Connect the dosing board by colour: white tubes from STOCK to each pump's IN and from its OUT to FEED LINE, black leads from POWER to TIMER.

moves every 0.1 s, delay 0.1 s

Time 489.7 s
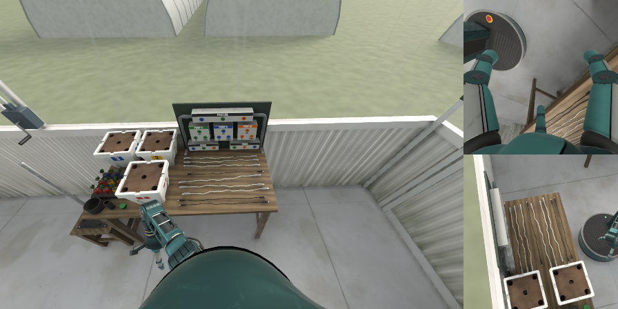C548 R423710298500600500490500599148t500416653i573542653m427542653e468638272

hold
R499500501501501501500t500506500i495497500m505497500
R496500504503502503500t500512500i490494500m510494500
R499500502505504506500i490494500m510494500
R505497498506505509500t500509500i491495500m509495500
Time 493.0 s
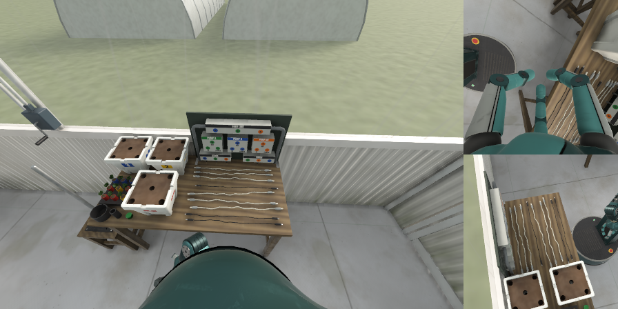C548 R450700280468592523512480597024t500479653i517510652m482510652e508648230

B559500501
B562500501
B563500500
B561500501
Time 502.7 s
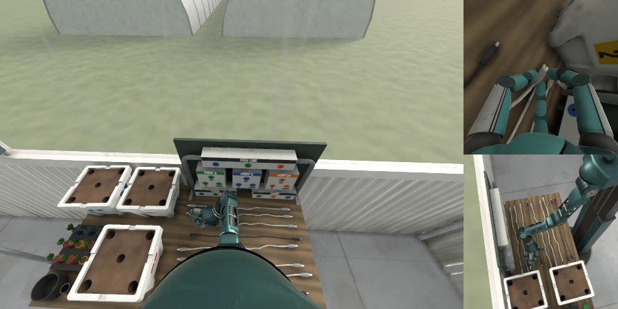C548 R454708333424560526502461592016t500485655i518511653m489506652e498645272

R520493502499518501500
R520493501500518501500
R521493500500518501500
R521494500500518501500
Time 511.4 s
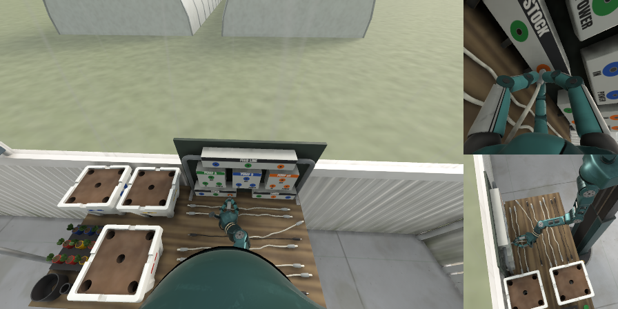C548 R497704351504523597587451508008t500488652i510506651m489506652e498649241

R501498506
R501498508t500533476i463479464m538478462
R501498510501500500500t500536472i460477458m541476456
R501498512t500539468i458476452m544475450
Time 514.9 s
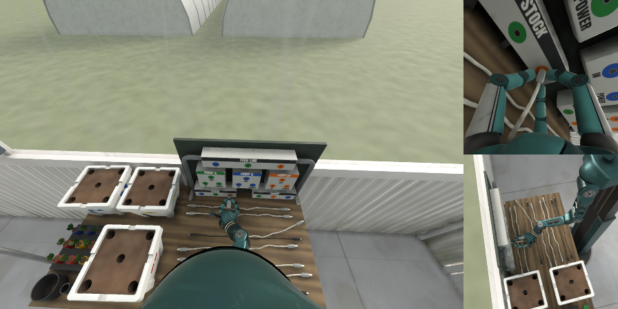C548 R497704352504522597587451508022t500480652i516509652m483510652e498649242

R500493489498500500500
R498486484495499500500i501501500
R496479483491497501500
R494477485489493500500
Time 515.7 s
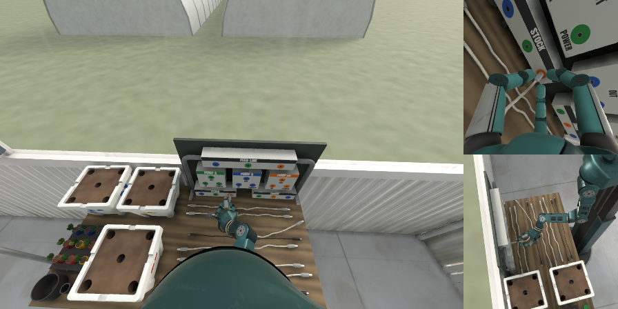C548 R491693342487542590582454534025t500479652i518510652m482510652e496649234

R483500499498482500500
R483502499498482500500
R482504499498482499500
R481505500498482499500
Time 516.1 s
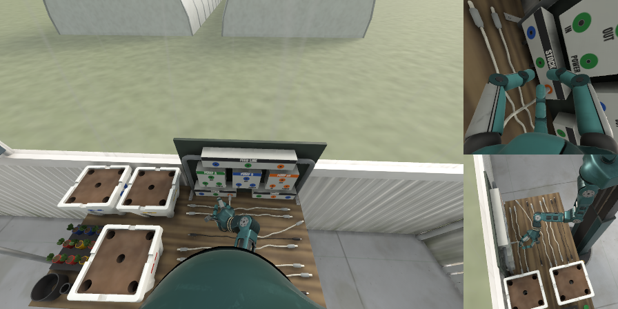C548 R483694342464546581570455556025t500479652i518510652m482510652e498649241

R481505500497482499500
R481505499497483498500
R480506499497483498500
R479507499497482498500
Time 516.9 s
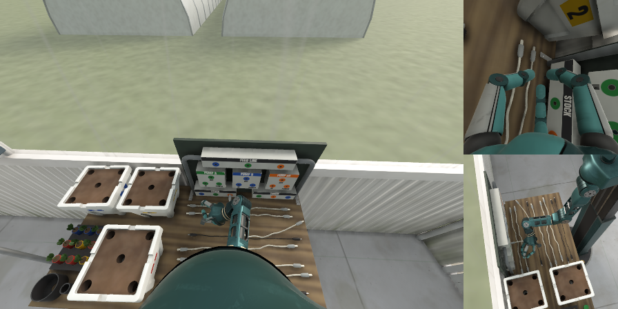C548 R465699339431554548527458587025t500479652i518510652m482510652e501647261

R479514498498483497500
R482517498498485497500
R487520498499489497500
R492519498499493498500
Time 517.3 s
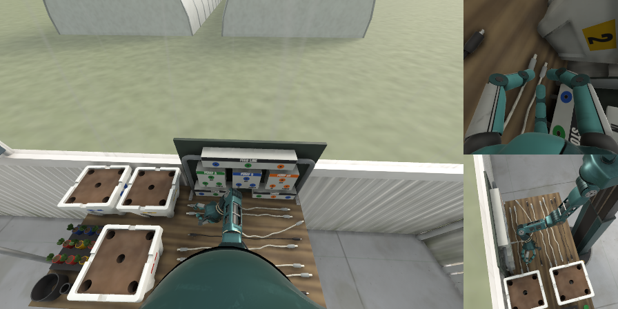C548 R456706338425559529504460591025t500479652i518510652m482510652e500644274

R497514499
R499508500500499499500
R500503500
hold
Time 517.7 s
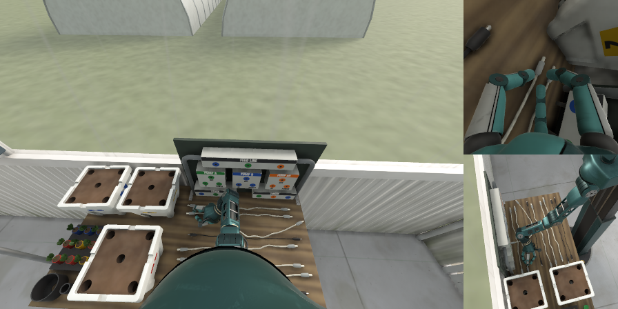C548 R454712337424560525499460592025t500479652i518510652m482510652e498641280

hold
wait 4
R493502503499500498500i501501500m499501500
R486503507499500497500
R483503508499500496500
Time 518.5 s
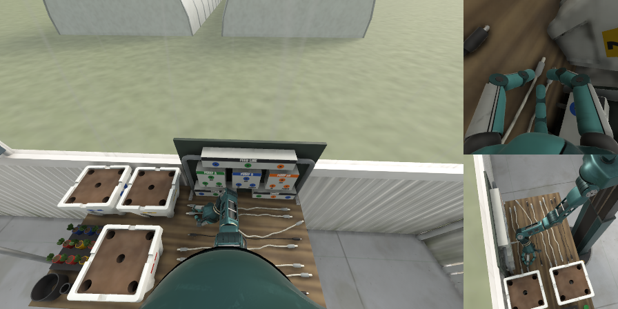C548 R452712338425562525498461592025t500479652i518510652m482510652e498641281

R484504508499500496500
R489508505499500497500
R495511501
R499510500
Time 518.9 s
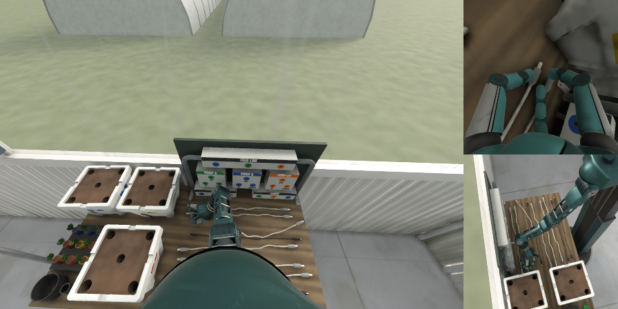C548 R447716341429566524496462593026t500479652i519511652m481511652e494637286

R500507500
Rt500498501
Rt500497502
Rm499501501
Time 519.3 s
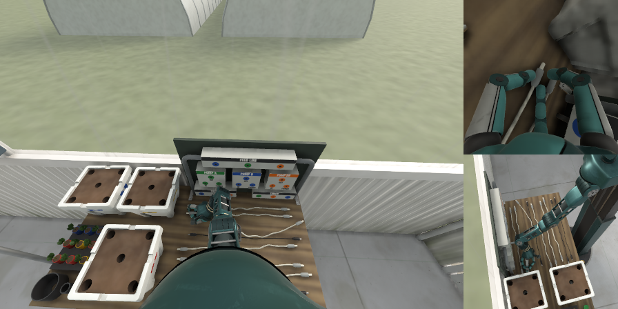C548 R446717342428565524496462592024t500481651i519511652m482510652e493635290

Rt500496502
hold
Rt500516498m517490495
Rt500524494m519489493
Rt500521494
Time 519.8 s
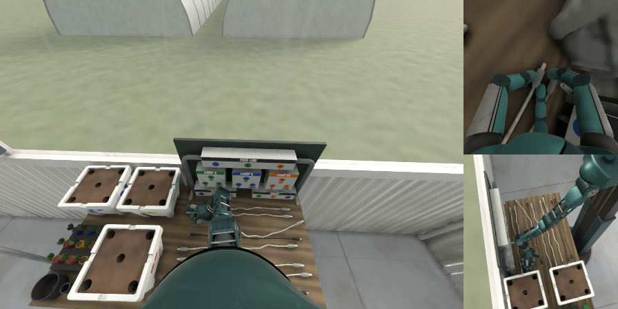C548 R447717341428565524496462593018t500486652i519511652m486508652e493635290

R500503500t500516494m514491493
Rm515491492
hold
hold
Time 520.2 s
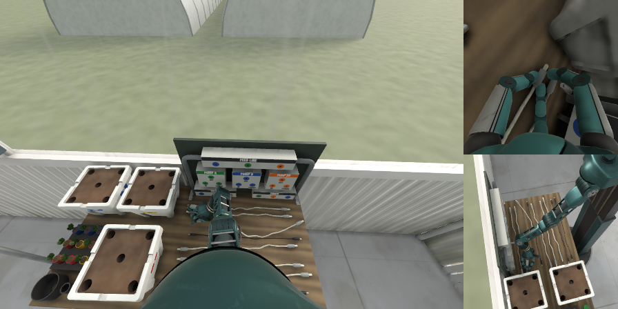C548 R446717341428565524496462592017t500488654i519511652m486508653e493636290

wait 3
R500499501
R500494501499502500500
R502486501499504500500
R505479500500507500500
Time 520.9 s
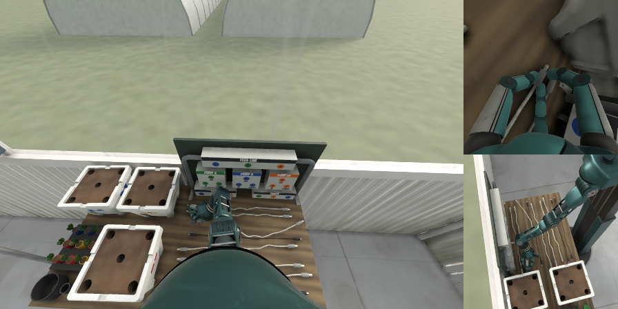C548 R447716341429566524497463593017t500489653i519511652m485509653e494637287

R508479498500511501500
R510482499500515502500
R511486500499517502500
R512490500499518501500
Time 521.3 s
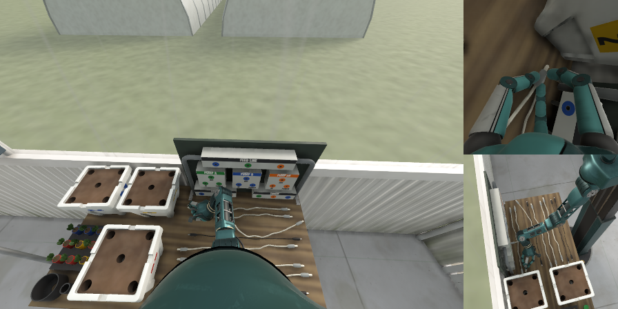C548 R450708341433565535512463592017t500489653i519511652m485509653e496643275

R512493500500518501500
R511493500500518501500
R511493499500517501500
R512494499500517500500
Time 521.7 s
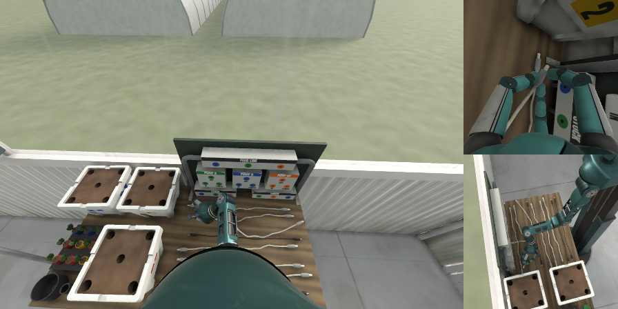C548 R456704342444565551538465586017t500489653i519511652m485509653e498647262

R512494500500518500500
R512494499500518500500
R512494498500518499500
R512494498500518499500
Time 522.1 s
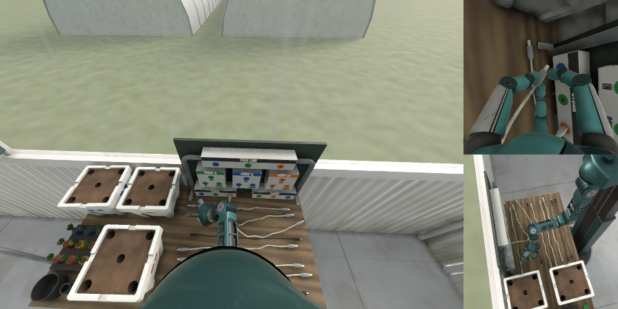C548 R461701342460565564559465573017t500489653i519511652m485509653e498649252

R512495499500517499500
R512495499500517499500
R512496499500518499500
R512497499500518499500
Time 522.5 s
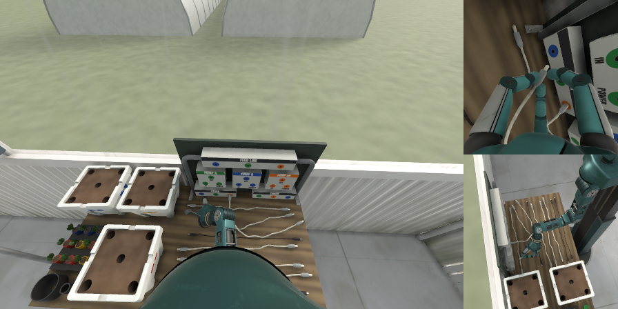C548 R467699341480566572576464554017t500489653i519511652m484509653e499649244

R511498501500517499500
R511500504500517499500
R510504509500515500500
R508508513500512500500
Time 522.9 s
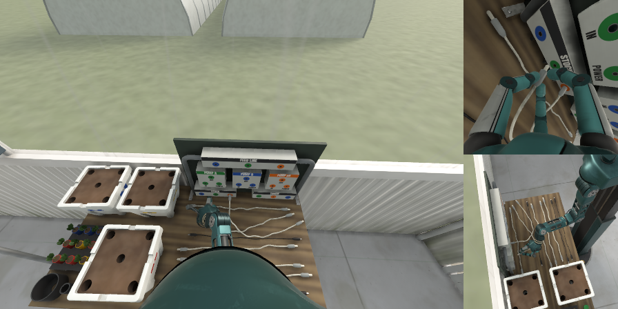C548 R473698342501567575587463532017t500489653i519511652m484509653e499649240

R506509514500508500500
R503508511
R501505506500501500500
R500502502
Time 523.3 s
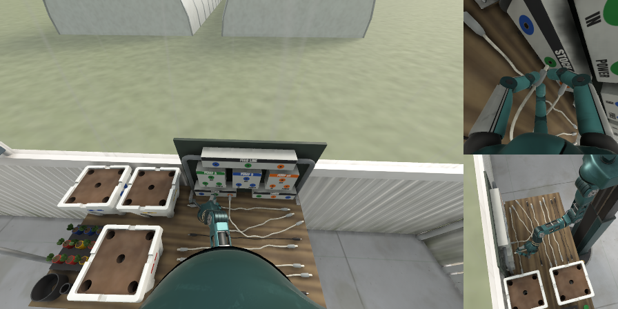C548 R476701347510567574590463521017t500489653i519511652m484509653e498649244

hold
hold
hold
hold
hold
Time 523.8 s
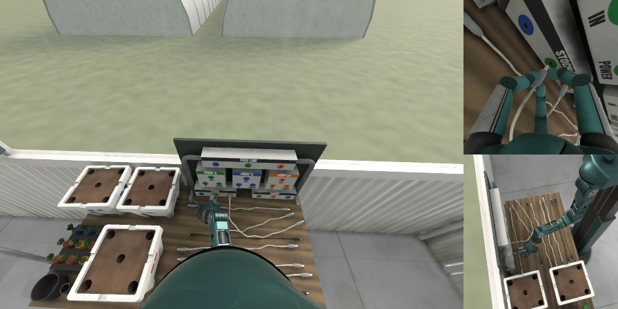C548 R476702348510567574591463521017t500489653i519511652m484509653e498649245

R500500502500503500500
R499500505500505500500
R499500506500504500500
R500500504
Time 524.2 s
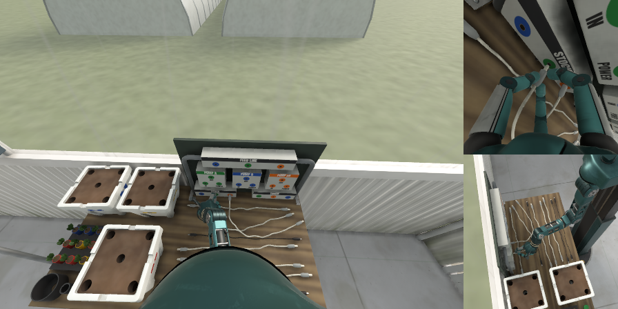C548 R476702350513567573591463517017t500489653i519511652m484509653e498649246

R501500504
R501500504
R500500503
R500500502
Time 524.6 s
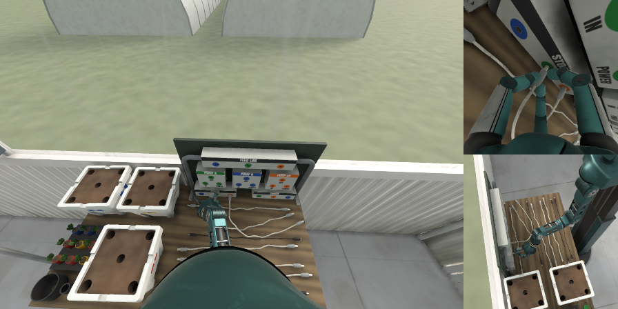C548 R476702351514567573591463516017t500489653i519511652m484509653e498649248

R500500502
hold
hold
R500499504
R500499506
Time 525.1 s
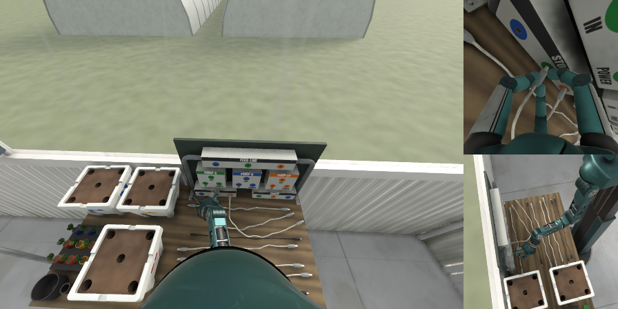C548 R476702352514567573591463516017t500490653i519511652m484509654e498649248

R501499507
R501499508
R500499510
R500498511
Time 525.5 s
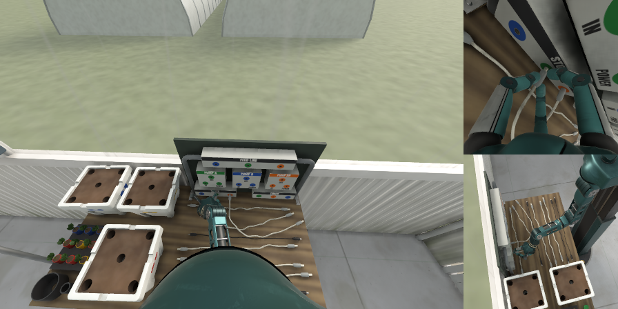C548 R476702353514567573592463516017t500490653i519511652m484509654e497649250

hold
R501498507
hold
hold
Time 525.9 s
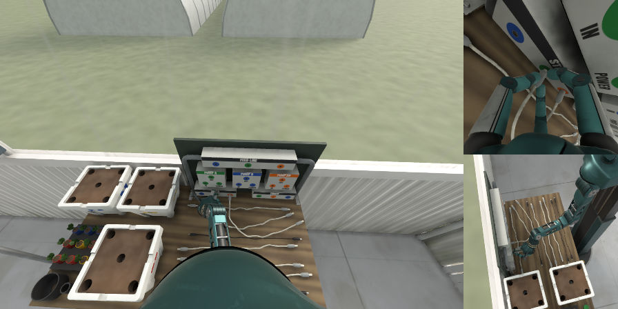C548 R476702354514567572592463516017t500490653i519511652m483510654e497649251

R500500503t500510496m513492494
R500501499502499499500t500503499m505497498
R500503498508498499500t500499500m499500500
R501504498514496499500i501501500m499501500
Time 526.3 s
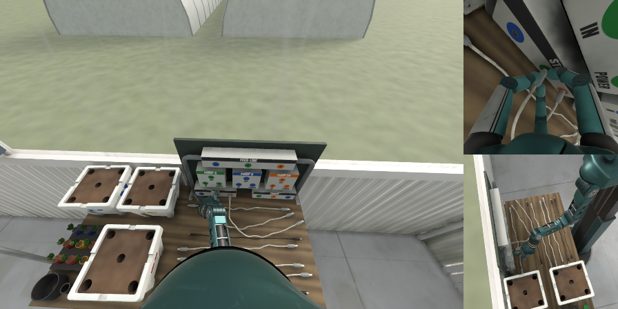C548 R476702353514567573591463517018t500490653i519511652m483510654e497649250

R501505498516495498500t500498499i502501500m499501499
R501506498516495498500t500498499i503502500m499501499
R501506498517495498500t500496500i504502500m497502500
R502506498517495498500t500496500i502501500m497502500
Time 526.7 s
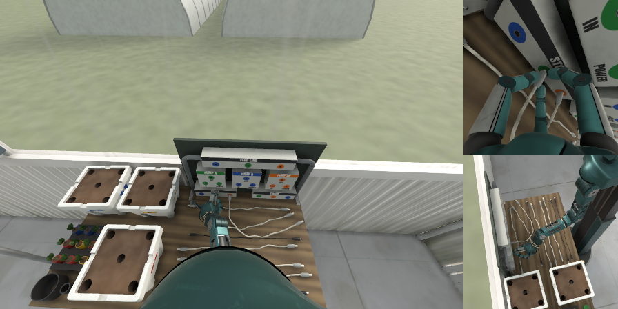C548 R476703353510548587589457513022t500488653i520512652m481511654e499649243

R502505498516496498500i499500500m499501500
R502504497515496498500t500496500i498499500m502499500
R501502498510497498500t500496500i497498500m503498499
Ri496498500m503498499
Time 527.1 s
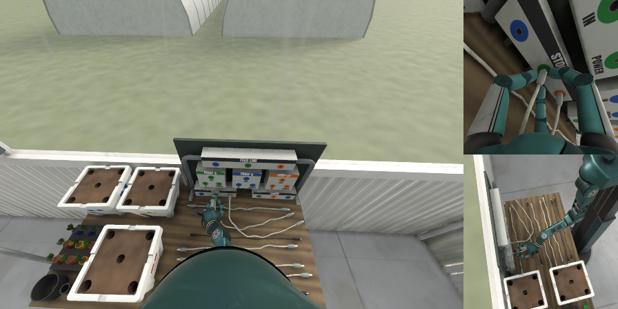C548 R477705352505526597587452508027t500483653i521512652m479512654e499649241

R500500501i496498500
hold
Rm501499500
Rt500503500i499499500m502499500
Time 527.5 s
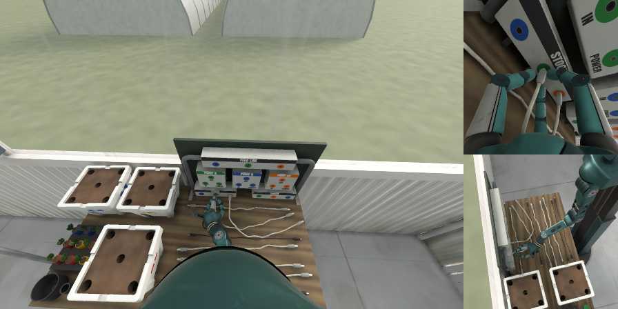C548 R477705352504522597587451507024t500480653i518510652m482510653e499649241

Rt500506500i496498500m505497500
hold
Rt500506500i496498500m505497500
Rt500506500i496498500m505497500
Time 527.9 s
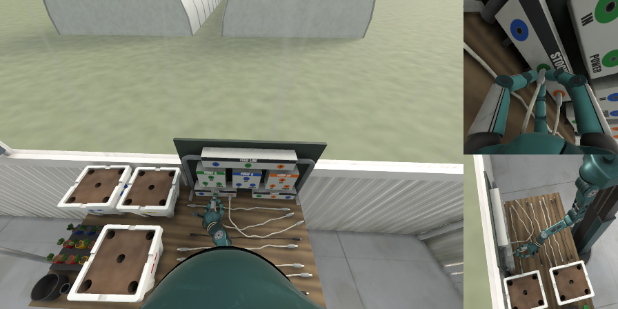C548 R477705352504522597587451507016t500485653i515509652m485508653e499649241

Rt500501499i496498500m505497499
Rt500508496i493496496m509495495
Rt500524485i473485480m528484478
Rt500537472i460477459m541476457
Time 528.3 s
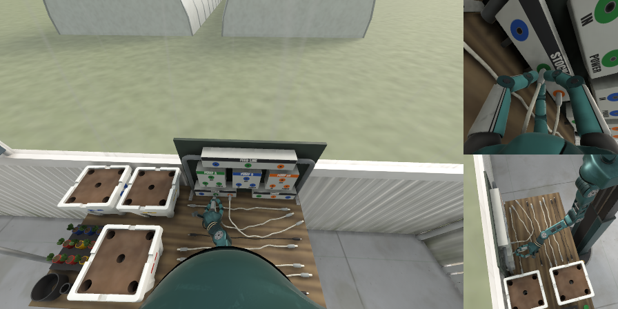C548 R477705352504522597587451507011t500487653i512507653m488507653e499649241

Rt500541466i457475450m545474448
Ri457475452
R500499501t500539468
R500499503
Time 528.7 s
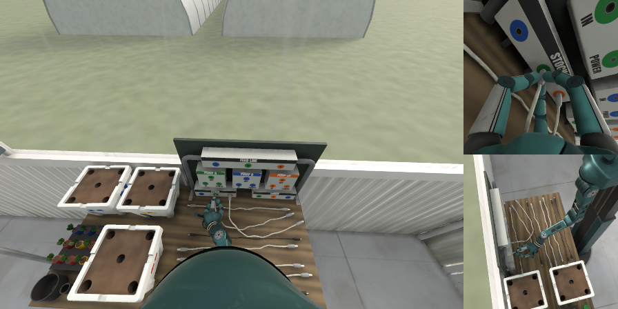C548 R477705352504522597587451507008t500489652i511506651m489506652e499649241

R500498505
R500498508
R500498510
R501498512
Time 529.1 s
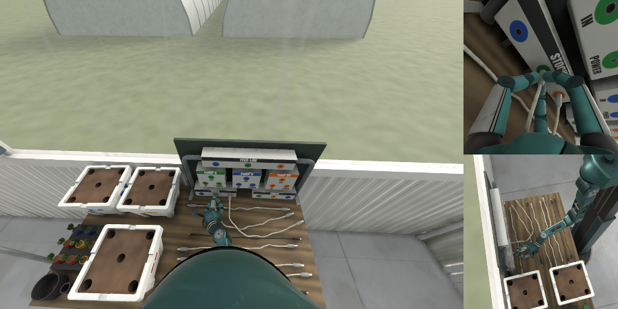C548 R477705354504523597587451508007t500489651i511506651m489506652e499649243

R501498514
R501498515
R501498517
R501497519
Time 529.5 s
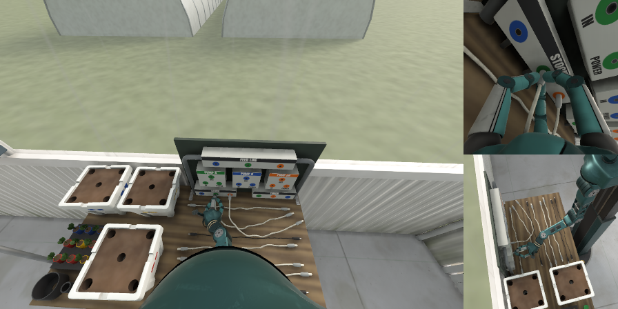C548 R477705355504523597587451508007t500489651i511506651m489506652e499650245

R501497521
R501498521
R502497519
hold
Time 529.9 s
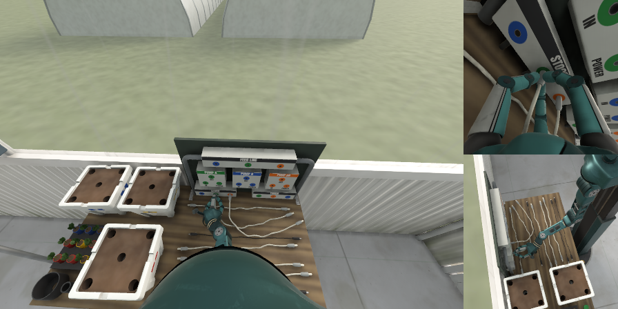C548 R477705356504523597587451508007t500489651i511506650m489506651e499650247

hold
R502497515
R502497512
R501498508
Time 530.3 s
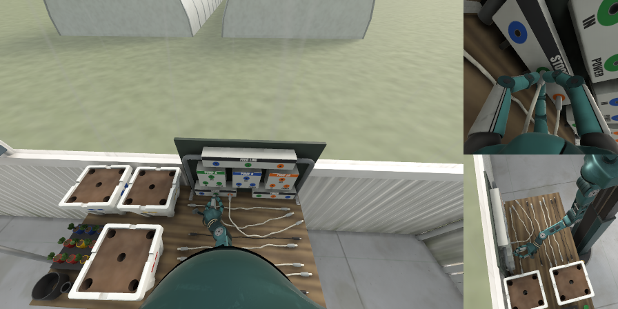C548 R477705356504523597587451508007t500489651i511506650m489506651e499650246

R501498504
R501498501
R501499498
R501499497
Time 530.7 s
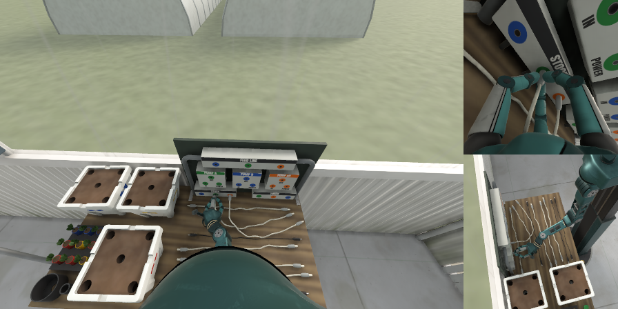C548 R477705354504523597587451508007t500489651i511506651m489506651e499649243

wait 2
Rt500522486i474485480m527484479
Rt500499500i499500500m501500500
Ri501500500m499500500
Rt500499500
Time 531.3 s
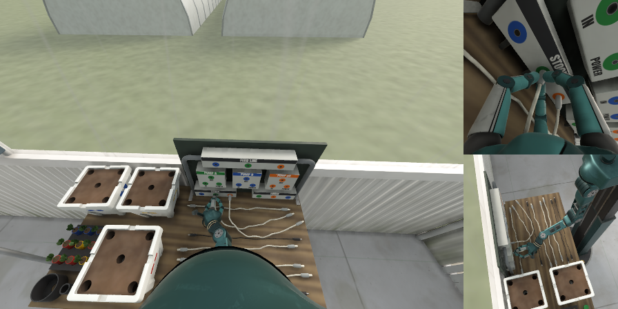C548 R477704353504522597587451507009t500488652i511507651m489507652e499649242

Rt500499499i501500499m499500499
Rt500499499i501501499m499501499
Rt500495499i505503500m496503499
Rt500494500i506503501m496503500
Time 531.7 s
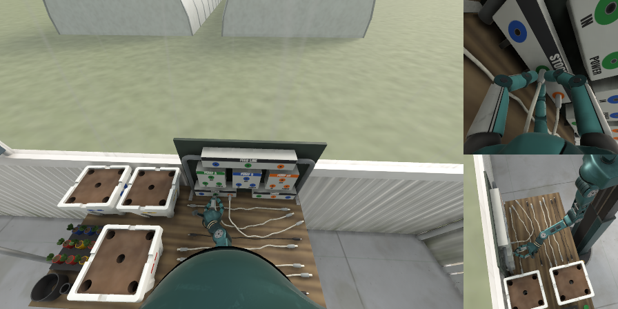C548 R477704353504522597587451507015t500485652i514508651m486508652e499649242

Ri504502502
Rt500498501i501501501m498501501
R500498498499500500500
R500494492498500500500
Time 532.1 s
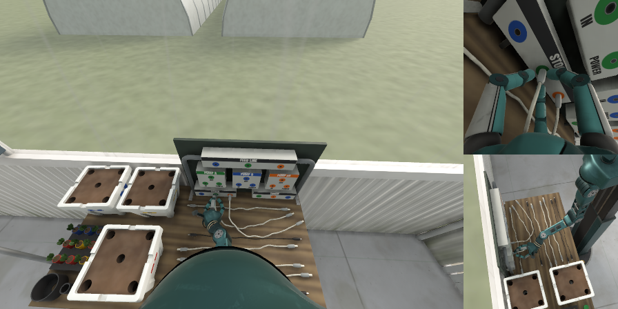C548 R477704353504523597587451507025t500479652i518511652m482510652e499649242

R498488487496498501500
R496483485493496501500
R496481486491493500500
R495482489491490499500
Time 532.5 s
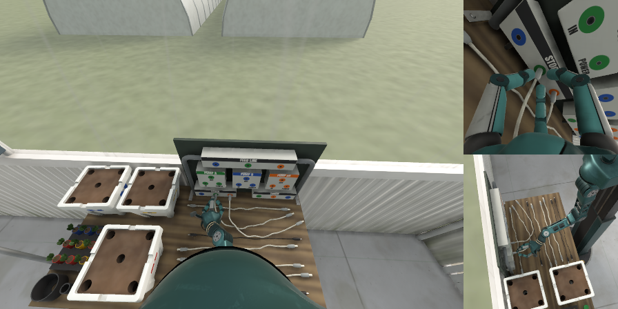C548 R476699348500531595587453516025t500480652i518510652m482510652e500649235

R494485493492488499500
R493489495494487499500
R492491497496485498500
R492494498497484498500
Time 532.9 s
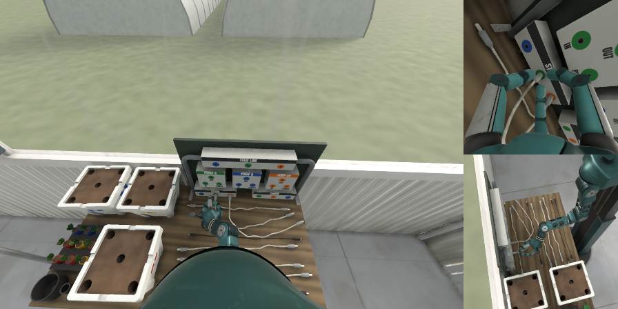C548 R473693344483541590581454537025t500480652i518510652m482510652e499649233

R493495500498485499500
R493498500499488500500
R495499500499492500500
hold
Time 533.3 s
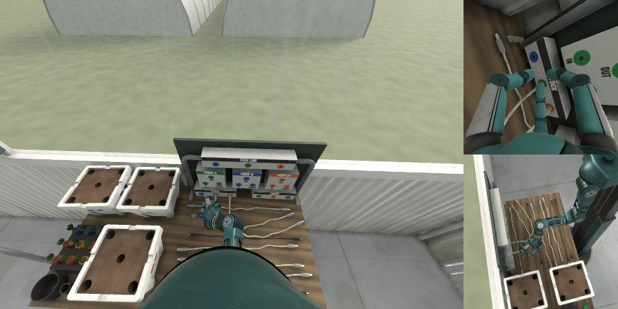C548 R469691343466544583571454553025t500480652i518510652m482510652e498649239

hold
hold
hold
R500505501e500505500
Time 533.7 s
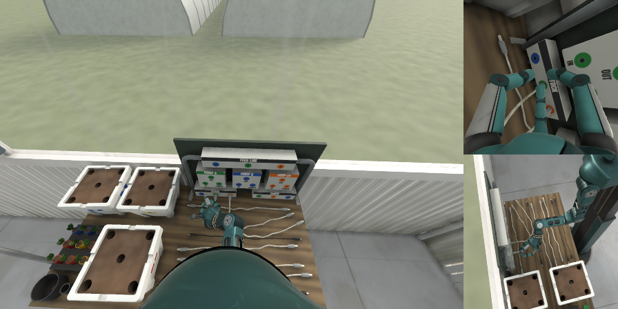C548 R469691343465544582570454555025t500480652i518510652m482510652e498649240

R500512501e500513500
R500517500e500518500
R500515500e500516499
R500509500e500510500
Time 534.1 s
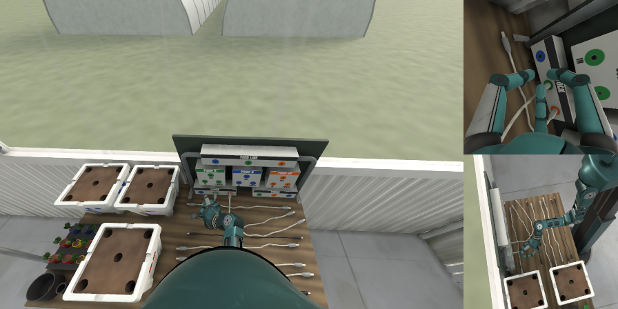C548 R469691343465544582570454555025t500480652i518510652m482510652e498648240

hold
hold
hold
hold
R497501501500496500500
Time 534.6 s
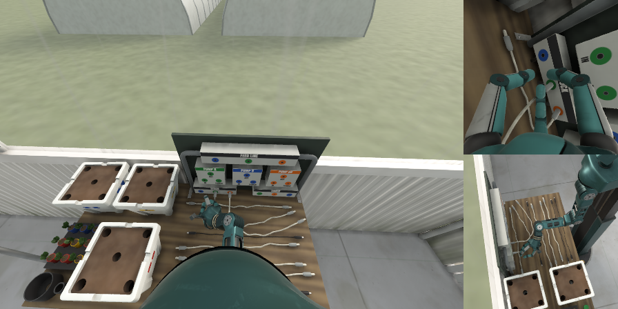C548 R469691343465544582570454555025t500480652i518510652m482510652e498649240

R494501502499493500500
R492502503497489499500
R490503505497486499500
R489504505497485499500
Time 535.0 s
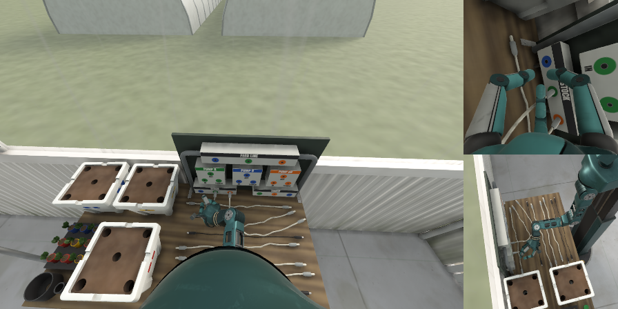C548 R466692344455546576562455564025t500480652i518510652m482510652e499649245

R488504505497485499500
R489504505497484498500
R490505504497484498500
R490506504498485498500
